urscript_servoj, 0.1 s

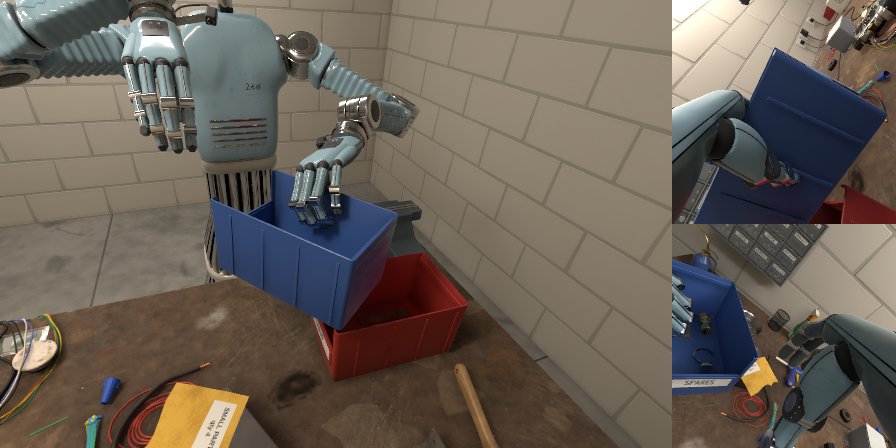R joints 75 65 -37 126 62 -98 68, 502 -136 362, 0 0 -100, 100 0 0, 108, tips 16 23 126, 25 155 127, 7 155 127, -11 156 122, -28 156 103. L joints 47 53 -37 109 53 -42 -4, 596 56 218, 44 2 -90, -54 80 -25, 0, tips 16 -79 126, 23 -92 126, 6 -92 127, -11 -94 122, -29 -96 106. Torso joints 489. Camera 1080 -125 543, -77 34 -54, 37 93 6
servoj([1.3137, 1.1341, -0.6431, 2.1991, 1.0817, -1.7168, 1.1808]) # right
rq_move(0) # right
set_thumb([0.016, 0.023, 0.126]) # right
set_index([0.025, 0.155, 0.127]) # right
set_middle([0.007, 0.155, 0.127]) # right
set_ring([-0.011, 0.156, 0.122]) # right
set_little([-0.028, 0.156, 0.103]) # right
servoj([0.8158, 0.9178, -0.6453, 1.9017, 0.9234, -0.7415, -0.0768]) # left
rq_move(255) # left
set_thumb([0.016, -0.079, 0.126]) # left
set_index([0.023, -0.092, 0.126]) # left
set_middle([0.006, -0.092, 0.127]) # left
set_ring([-0.011, -0.094, 0.122]) # left
set_little([-0.029, -0.096, 0.106]) # left
set_torso([0.489])

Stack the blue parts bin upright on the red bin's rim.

servoj([1.3133, 1.1353, -0.6424, 2.2015, 1.0817, -1.7171, 1.1821]) # right
servoj([0.7703, 0.8645, -0.5941, 1.9700, 0.6709, -0.8791, 0.1356]) # left
set_thumb([0.018, -0.096, 0.117]) # left
set_index([0.023, -0.085, 0.123]) # left
set_middle([0.006, -0.085, 0.124]) # left
set_ring([-0.011, -0.092, 0.121]) # left
set_little([-0.029, -0.094, 0.106]) # left
